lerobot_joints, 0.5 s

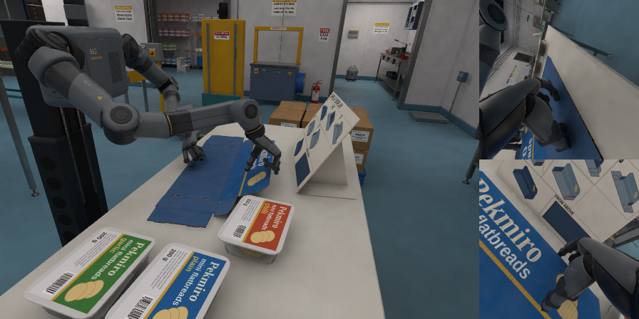R joints 48 22 -41 69 34 -70 30, 695 -97 54, -17 -3 -99, 97 19 -17, 60, tips 17 -6 124, 28 98 125, 6 44 75, -13 41 67. L joints 19 52 -64 122 24 -29 -27, 443 12 8, 55 -13 -82, 9 99 -10, 29, tips 18 -16 107, 27 -79 109, 6 -44 75, -13 -40 67. Torso joints 714. Base. Camera 716 -943 476, -11 90 -42, 99 13 3
{"right_j1.pos": 48.4, "right_j2.pos": 22.2, "right_j3.pos": -41.5, "right_j4.pos": 68.6, "right_j5.pos": 34.4, "right_j6.pos": -69.8, "right_j7.pos": 30.0, "right_grip.pos": 63, "right_thumb_x.pos": 16.8, "right_thumb_y.pos": -6.2, "right_thumb_z.pos": 123.8, "right_index_x.pos": 28.2, "right_index_y.pos": 97.8, "right_index_z.pos": 125.4, "right_middle_x.pos": 5.6, "right_middle_y.pos": 43.8, "right_middle_z.pos": 74.9, "right_ring_x.pos": -13.1, "right_ring_y.pos": 40.6, "right_ring_z.pos": 67.0, "left_j1.pos": 19.4, "left_j2.pos": 51.8, "left_j3.pos": -64.3, "left_j4.pos": 122.5, "left_j5.pos": 24.4, "left_j6.pos": -29.2, "left_j7.pos": -26.6, "left_grip.pos": 30, "left_thumb_x.pos": 17.6, "left_thumb_y.pos": -16.1, "left_thumb_z.pos": 107.4, "left_index_x.pos": 26.9, "left_index_y.pos": -78.6, "left_index_z.pos": 109.0, "left_middle_x.pos": 5.6, "left_middle_y.pos": -43.8, "left_middle_z.pos": 75.2, "left_ring_x.pos": -13.1, "left_ring_y.pos": -40.2, "left_ring_z.pos": 67.0, "t1.pos": 713.5, "forward.pos": 0.0, "left.pos": 0.0, "turn_left.pos": 0.0}

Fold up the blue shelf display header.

{"right_j1.pos": 41.0, "right_j2.pos": 30.0, "right_j3.pos": -38.8, "right_j4.pos": 92.9, "right_j5.pos": 33.9, "right_j6.pos": -80.5, "right_j7.pos": 34.2, "right_grip.pos": 62, "right_thumb_x.pos": 17.1, "right_thumb_y.pos": -5.8, "right_thumb_z.pos": 123.2, "right_index_x.pos": 28.2, "right_index_y.pos": 97.6, "right_index_z.pos": 125.7, "right_middle_x.pos": 5.6, "right_middle_y.pos": 43.9, "right_middle_z.pos": 74.9, "right_ring_x.pos": -13.1, "right_ring_y.pos": 40.8, "right_ring_z.pos": 67.1, "left_j1.pos": 19.1, "left_j2.pos": 50.9, "left_j3.pos": -65.0, "left_j4.pos": 119.6, "left_j5.pos": 25.1, "left_j6.pos": -27.3, "left_j7.pos": -27.5, "left_grip.pos": 38, "left_thumb_x.pos": 23.6, "left_thumb_y.pos": -10.0, "left_thumb_z.pos": 111.5, "left_index_x.pos": 26.9, "left_index_y.pos": -81.1, "left_index_z.pos": 110.0, "left_middle_x.pos": 5.6, "left_middle_y.pos": -43.9, "left_middle_z.pos": 75.7, "left_ring_x.pos": -13.1, "left_ring_y.pos": -40.8, "left_ring_z.pos": 66.4, "t1.pos": 712.6, "forward.pos": -0.1, "left.pos": 0.0, "turn_left.pos": 0.0}
